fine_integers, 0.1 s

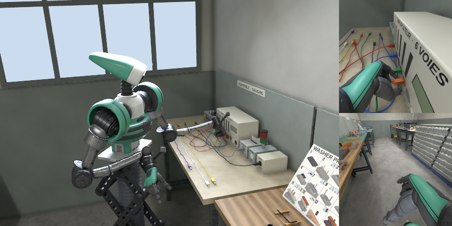R 277 -195 91, 60 0 -80, -1 -100 -1, 72, tips 15 -12 123, 15 106 124, 6 43 74, -10 40 66, -22 39 60. L 397 665 54, 47 33 -81, 67 -73 9, 15, tips 15 -28 124, 15 -72 126, 6 -44 74, -10 -40 66, -21 -39 60. Base. Camera 754 -1243 850, -36 88 -30, 93 37 -5
27716,-19550,9091,-29777,166,-9828,7179,1511,-1228,12299,1539,10554,12377,596,4349,7431,-977,4018,6632,-2150,3856,5992,39726,66496,5390,-26589,-10769,-8930,1456,1519,-2800,12443,1486,-7150,12578,591,-4362,7420,-980,-3995,6614,-2124,-3902,5977,0,0,0

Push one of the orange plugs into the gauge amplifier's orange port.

27694,-19603,9090,-29770,172,-9833,7147,1492,-1200,12307,1563,10563,12422,598,4348,7422,-978,4024,6618,-2133,3856,5986,39668,66433,5479,-26605,-10735,-8968,1316,1530,-2873,12447,1486,-6750,12578,603,-4381,7460,-981,-3988,6656,-2104,-3907,5993,28,39,0
